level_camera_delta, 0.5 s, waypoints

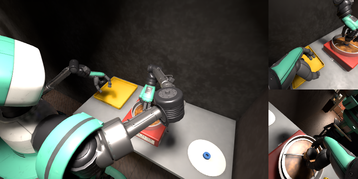R 71 643 524, 0 100 0, -40 0 -91, 56, tips 15 11 124, 23 82 126, 6 83 125, -10 41 59, -22 41 54. L -199 599 647, 29 91 -29, -70 -1 -72, 52, tips 15 -13 124, 24 -80 125, 6 -80 125, -10 -40 66, -22 -39 60. Base. Camera 804, -2 69 72, 100 2 0

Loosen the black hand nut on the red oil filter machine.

R500501497500627500499t500501500i500500500m500500500r500499505l501499506 L500500500500500500501t500500500i500501500m500500500r499500500l500500500 B500500500
